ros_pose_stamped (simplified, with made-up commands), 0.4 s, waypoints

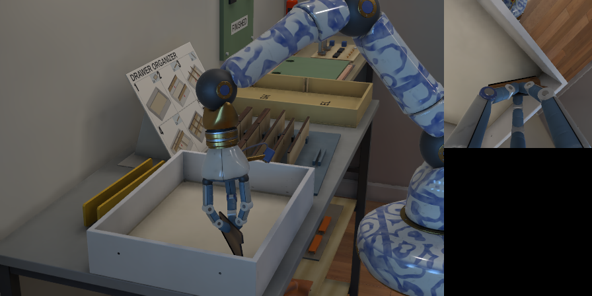R 480 231 106, -13 18 -98, 0 98 18, 0, tips 0 -5 145, 4 4 146, -9 5 145. Camera 368 1355 696, 11 -93 -36, -99 -12 0
pose: {position: {x: 0.4805, y: 0.2307, z: 0.1059}, orientation: {x: 0.005, y: -0.994, z: -0.089, w: 0.067}}
gripper: {position: 0.0000}
thumb: {thumb_x: 0.0000, thumb_y: -0.0047, thumb_z: 0.1450}
index: {index_x: 0.0043, index_y: 0.0036, index_z: 0.1457}
middle: {middle_x: -0.0095, middle_y: 0.0052, middle_z: 0.1454}

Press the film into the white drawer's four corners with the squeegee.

pose: {position: {x: 0.4785, y: 0.2555, z: 0.0900}, orientation: {x: 0.052, y: -0.991, z: -0.102, w: 0.066}}
gripper: {position: 0.0463}
thumb: {thumb_x: 0.0000, thumb_y: 0.0249, thumb_z: 0.1210}
index: {index_x: -0.0319, index_y: -0.0185, index_z: 0.1054}
middle: {middle_x: 0.0274, middle_y: -0.0159, middle_z: 0.1084}
